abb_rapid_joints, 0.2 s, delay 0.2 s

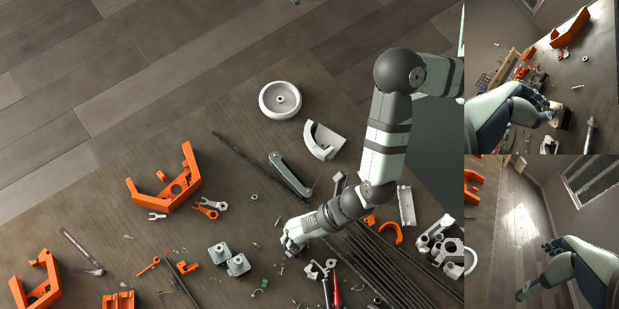R joints 138 -14 62 60 68 -24 -14, 557 75 253, 0 0 -100, 100 0 0, 81, tips 13 -10 103, 18 89 104, 3 90 105, -11 90 102. L joints 134 18 -62 109 -47 16 -15, 419 549 59, 10 7 -99, -91 -40 -12, 8, tips 13 -28 104, 18 -49 105, 3 -48 105, -10 -43 102. Torso joints 572. Camera 364 1109 1652, 13 -41 -90, -98 -21 -5
T_ROB_R: MoveAbsJ [137.6,-14.0,62.0,59.6,68.0,-24.0,-14.3], vmax, fine, tool0;
T_ROB_R: g_MoveTo 80.6;
T_ROB_R: Set_thumb [12.5,-10.3,103.3];
T_ROB_R: Set_index [17.8,89.0,104.3];
T_ROB_R: Set_middle [3.3,89.6,105.3];
T_ROB_R: Set_ring [-10.6,89.9,102.2];
T_ROB_L: MoveAbsJ [134.2,18.1,-61.8,109.5,-46.7,16.3,-15.3], vmax, fine, tool0;
T_ROB_L: g_MoveTo 7.8;
T_ROB_L: Set_thumb [13.0,-28.0,104.4];
T_ROB_L: Set_index [18.1,-48.6,105.4];
T_ROB_L: Set_middle [3.3,-48.3,105.2];
T_ROB_L: Set_ring [-10.4,-43.2,102.4];
Set_torso [572.1];

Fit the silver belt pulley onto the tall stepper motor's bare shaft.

T_ROB_R: MoveAbsJ [137.5,-14.1,62.0,59.5,68.0,-24.0,-14.3], vmax, fine, tool0;
T_ROB_L: MoveAbsJ [134.1,18.2,-61.7,109.3,-46.6,16.3,-15.3], vmax, fine, tool0;
T_ROB_L: g_MoveTo 10.2;
T_ROB_L: Set_thumb [13.1,-27.0,104.4];
T_ROB_L: Set_index [17.9,-49.6,105.3];
T_ROB_L: Set_middle [3.2,-49.5,105.5];
T_ROB_L: Set_ring [-10.4,-43.8,102.3];
